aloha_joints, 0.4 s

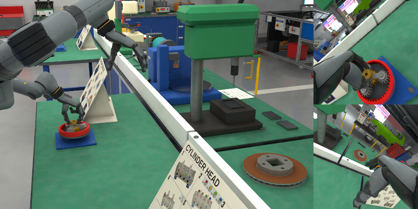R joints 83 104 -58 119 -97 87 -114, 480 -297 1256, 0 0 -100, 87 -50 0, 96, tips 17 -13 122, 29 106 123, 6 107 125, -18 107 121. L joints 1 59 -47 137 8 -61 53, 410 139 917, 0 -2 -100, -95 31 -1, 28, tips 17 -24 124, 26 -69 125, 6 -68 125, -13 -40 67. Torso joints 744. Base. Camera -58 -1397 1559, 48 81 -34, 86 -52 -1
[0.012, 1.030, -0.821, 2.390, 0.139, -1.072, 0.923, 0.29, 0.017, -0.024, 0.124, 0.026, -0.069, 0.125, 0.006, -0.068, 0.125, -0.013, -0.040, 0.067, 1.457, 1.812, -1.012, 2.077, -1.699, 1.525, -1.992, 1.00, 0.017, -0.013, 0.122, 0.029, 0.106, 0.123, 0.006, 0.107, 0.125, -0.018, 0.107, 0.121, 0.744, 0.000, 0.000, 0.000]

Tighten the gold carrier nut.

[0.378, 1.358, -0.987, 2.350, 0.973, -0.616, 0.022, 0.11, 0.017, -0.042, 0.119, 0.025, -0.058, 0.122, 0.006, -0.059, 0.122, -0.013, -0.040, 0.062, 1.458, 1.814, -1.012, 2.078, -1.698, 1.526, -1.992, 1.00, 0.017, -0.013, 0.122, 0.029, 0.106, 0.124, 0.006, 0.107, 0.125, -0.018, 0.107, 0.121, 0.744, 0.000, 0.000, 0.001]
